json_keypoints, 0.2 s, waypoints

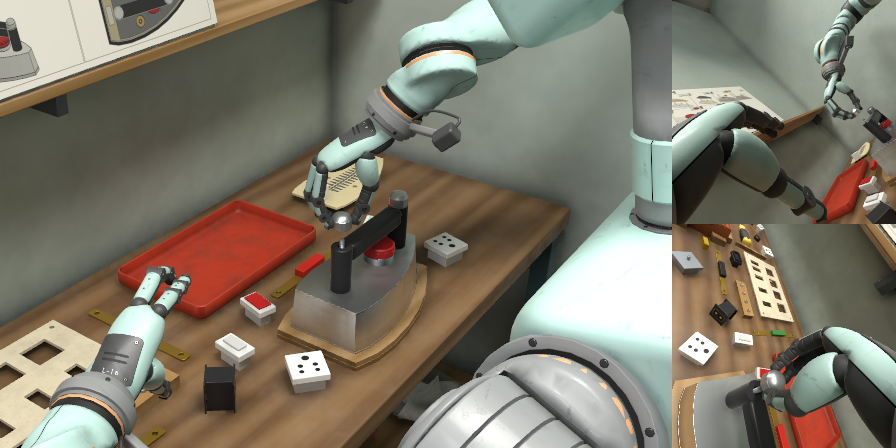R 458 -144 162, 1 0 -100, 76 65 0, 16, tips 13 25 104, 20 54 105, 5 52 105. L 448 138 165, 34 -78 -53, -22 48 -85, 81, tips 13 10 103, 18 -89 104, 3 -90 105. Base. Camera -43 596 650, 49 -72 -49, -82 -58 3
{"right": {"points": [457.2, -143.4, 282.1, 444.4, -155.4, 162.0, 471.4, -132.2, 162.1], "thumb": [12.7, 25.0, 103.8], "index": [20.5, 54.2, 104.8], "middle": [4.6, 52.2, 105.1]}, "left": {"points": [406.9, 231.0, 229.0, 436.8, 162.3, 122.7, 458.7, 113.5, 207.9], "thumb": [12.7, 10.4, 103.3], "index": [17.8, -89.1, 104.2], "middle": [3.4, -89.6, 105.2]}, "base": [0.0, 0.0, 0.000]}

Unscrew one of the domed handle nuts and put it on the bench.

{"right": {"points": [458.6, -162.6, 307.8, 450.2, -168.7, 187.8, 467.9, -157.7, 187.8], "thumb": [13.5, 34.0, 101.8], "index": [19.4, 50.1, 103.9], "middle": [5.4, 47.2, 103.1]}, "left": {"points": [406.4, 231.2, 229.2, 436.5, 162.5, 122.8, 458.3, 113.8, 208.1], "index": [17.8, -89.0, 104.3]}, "base": [0.0, -0.1, 0.000]}
